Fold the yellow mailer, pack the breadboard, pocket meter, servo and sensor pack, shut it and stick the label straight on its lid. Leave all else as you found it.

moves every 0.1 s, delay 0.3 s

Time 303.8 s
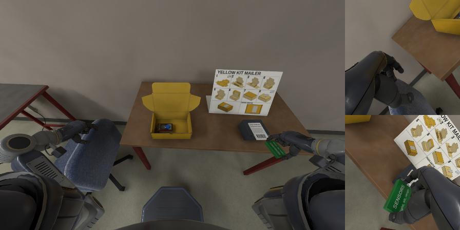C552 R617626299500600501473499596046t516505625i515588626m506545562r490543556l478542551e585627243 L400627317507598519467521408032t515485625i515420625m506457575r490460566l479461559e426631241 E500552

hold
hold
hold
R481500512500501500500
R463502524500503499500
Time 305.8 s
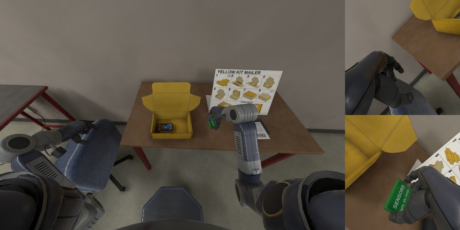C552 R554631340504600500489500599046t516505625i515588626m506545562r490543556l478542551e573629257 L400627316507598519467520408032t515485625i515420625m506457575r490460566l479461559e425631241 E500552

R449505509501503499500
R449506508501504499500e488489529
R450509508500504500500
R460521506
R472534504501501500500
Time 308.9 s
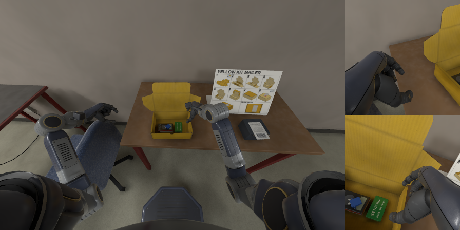C552 R525629350462592510510494599044t515506625i515587626m506543573r490540565l479539559e566630260 L426619341554582518499522402024t515480624i515425625m506457574r490460566l479461559e423629250 E500552

R546486500502503516500t499497500i499504500r500500501l500500501e511498497 L515498523499494488500
R541487504503503517500t500501500i500499500 L515499524499494488500
R529489513503503517500t500504500i500495500 L514500524499495488500
R516492523503504517500t500503500i500497500 L512501524499495488500
R500497533503504516500t500508500i500493500m500500499 L511501524498495487500
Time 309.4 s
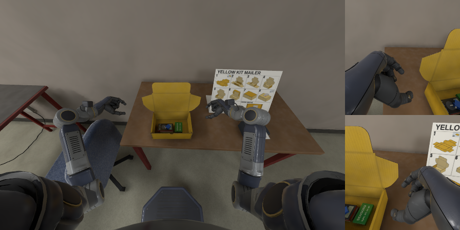C552 R551620349438577517518492598035t515512624i515582625m506543574r490540566l479539559e569631253 L435617353570568521513517402027t515482624i515424625m506457575r490460566l479461559e423629255 E500552

R487500539503503516500t501517498i502484498m500500497r500500497l500500498 L511501524498495487500
R482502539503503514500t500503500i500496500m499500500r499500500l501500500 L511501524499495488500e499498509
R483502533503503512500t499495500i499505500m500500501r500500501l500500501 L510502521499495490500e499498508
R489501519t499492501i499508501m500500502 L506501511499497494500
L502499502
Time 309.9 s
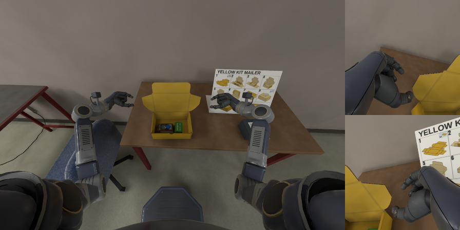C552 R556616364419553525526494596020t515522624i516572625m506543573r490540565l479539559e572629259 L442616367582551526525509404027t515482624i515423625m506457575r490460566l479461559e423627260 E500552

R499499499500501500500
hold
hold
R499500499
hold
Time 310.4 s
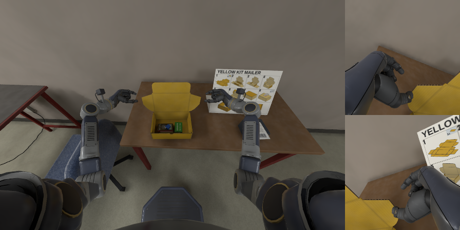C552 R551616373414543528529495596027t515517624i515576626m506543574r490540566l478539560e572628263 L445617373586543529530505405027t515482624i515423625m506457575r490460566l479461559e423627262 E500552

R499500499
L500499499
hold
hold
R488504498 L512504498501500499500
R477508497t501502500i500499500 L525508497t500499500
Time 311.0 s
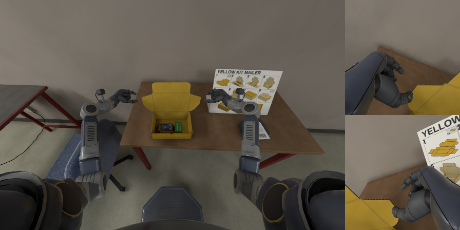C552 R551617373414543528529495596027t515517624i515576626m506543574r490540566l478539560e572628263 L445617373586543529530505405027t515482624i515423625m506457575r490460566l479461559e423627262 E500552

R472510497501499501500i500498500 L531510496t500493499i500506499m500500499
R474508497 L528509496500499500500t500499500i500502500
R483505497500500500500 L518505497t500493499i500507499m500500499r500500499
Lt500502501i500499501m500500501r500500501
Lm500500501r500500501
